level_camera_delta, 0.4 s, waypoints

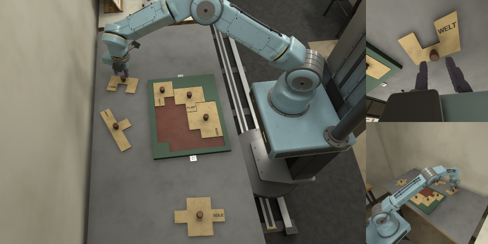R -233 867 760, 0 100 0, -94 0 33, 34. Base. Camera 921, 0 85 52, 100 0 0

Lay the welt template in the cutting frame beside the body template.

R496531499500499500500 B500500500
